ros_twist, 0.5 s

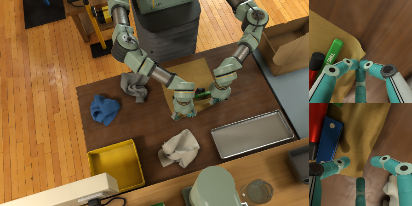R 609 -81 829, 0 0 -100, 99 -11 0, 43, tips 0 -30 146, 26 14 146, -25 15 147. L 592 90 834, 0 0 -100, 50 87 0, 0, tips 0 6 147, 7 -7 147, -7 -4 142. Base. Camera 1037 -252 1953, -42 5 -91, 27 96 -7

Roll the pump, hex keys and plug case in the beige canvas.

right_twist: {linear: {x: 0.000, y: 0.000, z: -0.027}, angular: {x: 0.00, y: 0.00, z: 0.00}}
right_gripper: {position: 0.043}
right_thumb: {thumb_x: 0.000, thumb_y: 0.000, thumb_z: 0.000}
right_index: {index_x: 0.000, index_y: 0.000, index_z: 0.000}
right_middle: {middle_x: 0.000, middle_y: 0.000, middle_z: 0.000}
left_twist: {linear: {x: 0.000, y: 0.000, z: 0.000}, angular: {x: 0.00, y: 0.00, z: 0.00}}
left_gripper: {position: 0.020}
left_thumb: {thumb_x: 0.000, thumb_y: 0.000, thumb_z: 0.000}
left_index: {index_x: 0.000, index_y: 0.000, index_z: 0.000}
left_middle: {middle_x: 0.000, middle_y: 0.000, middle_z: 0.000}
cmd_vel: {linear: {x: 0.000, y: 0.000}, angular: {z: 0.000}}
